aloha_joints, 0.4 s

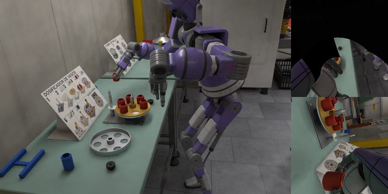R joints 41 48 -13 122 58 -62 -57, 517 -208 164, 65 -14 -74, 21 98 0, 39, tips 14 19 124, 24 73 126, 6 73 125, -10 43 56. L joints 117 96 -82 98 128 -96 -82, 330 419 262, 0 0 -100, 0 100 0, 51, tips 15 -14 125, 24 -80 125, 6 -80 126, -10 -40 66. Torso joints 440. Base. Camera 476 1312 713, -8 -90 -43, -99 13 -8
[2.039, 1.668, -1.434, 1.708, 2.241, -1.680, -1.438, 0.53, 0.015, -0.014, 0.125, 0.024, -0.080, 0.125, 0.006, -0.080, 0.126, -0.010, -0.040, 0.066, 0.721, 0.845, -0.232, 2.134, 1.018, -1.083, -0.990, 0.41, 0.014, 0.019, 0.124, 0.024, 0.073, 0.126, 0.006, 0.073, 0.125, -0.010, 0.043, 0.056, 0.440, 0.000, 0.000, 0.000]

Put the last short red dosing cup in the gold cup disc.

[2.039, 1.668, -1.434, 1.707, 2.241, -1.681, -1.438, 0.54, 0.015, -0.013, 0.125, 0.024, -0.080, 0.125, 0.006, -0.080, 0.126, -0.010, -0.040, 0.066, 0.889, 0.676, -0.425, 2.267, 0.869, -1.264, -0.833, 0.25, 0.016, 0.031, 0.123, 0.023, 0.067, 0.124, 0.006, 0.068, 0.124, -0.010, 0.043, 0.056, 0.440, 0.000, 0.000, 0.000]
